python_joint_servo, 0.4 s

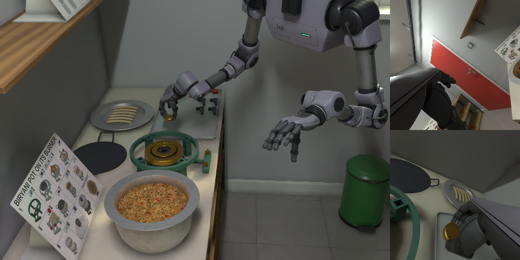R joints -18 21 100 -16 -78 87, 321 -485 124, 0 1 -100, 23 -97 -1, 35, tips 14 22 124, 23 72 125, 5 71 125, -12 43 56, -28 40 50. L joints -10 15 132 0 -45 0, 497 322 400, 65 17 -74, -76 20 -62, 96, tips 15 12 123, 26 -105 124, 5 -106 125, -16 -106 122, -40 -102 103. Torso joints 587. Base. Camera 1355 1026 1122, -53 -68 -51, -77 63 -4
right.servo_j([-0.310, 0.374, 1.751, -0.279, -1.354, 1.525])
right.gripper.move(0.035)
right.move_thumb(0.014, 0.022, 0.124)
right.move_index(0.023, 0.072, 0.125)
right.move_middle(0.005, 0.071, 0.125)
right.move_ring(-0.012, 0.043, 0.056)
right.move_little(-0.028, 0.040, 0.050)
left.servo_j([-0.175, 0.256, 2.301, -0.006, -0.779, -0.003])
left.gripper.move(0.096)
left.move_thumb(0.015, 0.012, 0.123)
left.move_index(0.026, -0.105, 0.124)
left.move_middle(0.005, -0.106, 0.125)
left.move_ring(-0.016, -0.106, 0.122)
left.move_little(-0.040, -0.102, 0.103)
torso.move(0.587)
base.move(0.000, 0.000, 0.000)

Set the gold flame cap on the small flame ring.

right.servo_j([-0.139, 0.144, 1.720, -0.417, -1.255, 1.127])
right.gripper.move(0.020)
right.move_thumb(0.020, 0.065, 0.106)
right.move_index(0.021, 0.048, 0.118)
right.move_middle(0.005, 0.050, 0.116)
right.move_little(-0.027, 0.039, 0.051)
left.servo_j([-0.176, 0.258, 2.301, -0.004, -0.779, -0.002])
